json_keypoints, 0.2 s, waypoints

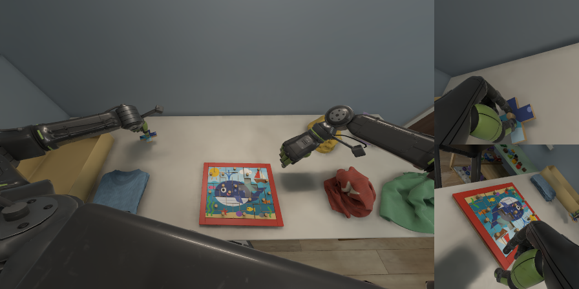R 424 -189 102, 2 0 -100, -58 81 -2, 15, tips 15 26 125, 15 67 126, 6 44 74, -10 40 66, -21 39 60. L 445 448 82, 1 1 -100, -68 -73 -1, 1, tips 15 -34 124, 16 -57 126, 7 -43 71, -10 -41 63, -21 -39 57. Base. Camera 93 18 605, 57 14 -81, 24 -97 0
{"right": {"points": [421.2, -188.6, 221.5, 434.1, -203.1, 101.8, 413.8, -174.8, 101.2], "thumb": [14.8, 25.8, 124.7], "index": [15.0, 67.4, 125.7], "middle": [6.5, 43.6, 73.9], "ring": [-9.9, 40.5, 65.7], "little": [-21.4, 39.2, 59.6]}, "left": {"points": [444.0, 446.8, 201.8, 437.6, 440.6, 81.7, 451.9, 456.1, 82.0], "thumb": [15.0, -34.3, 124.2], "index": [15.8, -57.5, 125.8], "middle": [6.7, -43.2, 71.1], "ring": [-9.6, -41.0, 63.4], "little": [-21.2, -39.1, 57.4]}, "base": [0.0, 0.0, 0.000]}

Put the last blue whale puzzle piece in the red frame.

{"right": {"points": [458.6, -206.1, 232.1, 466.7, -222.0, 112.2, 454.7, -189.3, 112.1], "thumb": [14.8, 25.6, 124.7], "index": [14.9, 68.3, 125.2], "middle": [6.4, 43.7, 73.6], "ring": [-10.0, 40.5, 65.2], "little": [-20.9, 39.2, 59.5]}, "left": {"points": [443.4, 403.1, 201.5, 435.8, 399.3, 81.4, 453.1, 409.3, 81.7], "thumb": [16.0, -37.3, 123.0], "index": [16.6, -54.0, 125.2], "middle": [6.7, -43.5, 71.4], "ring": [-9.6, -41.0, 63.6], "little": [-21.0, -39.1, 57.9]}, "base": [0.0, -0.2, 0.000]}
